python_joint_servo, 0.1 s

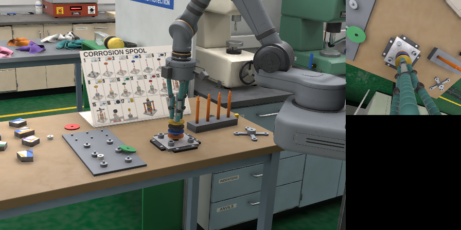R joints 19 -17 24 125 -8 33 -46, 518 -66 900, 4 0 -100, 57 -82 2, 18. Torso joints 754. Camera -2 1298 1401, 34 -88 -32, -93 -37 3
arm.servo_j([0.340, -0.296, 0.424, 2.189, -0.144, 0.567, -0.796])
arm.gripper.move(0.018)
torso.move(0.754)

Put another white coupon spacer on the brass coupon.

arm.servo_j([0.338, -0.296, 0.425, 2.189, -0.148, 0.564, -0.789])
arm.gripper.move(0.015)
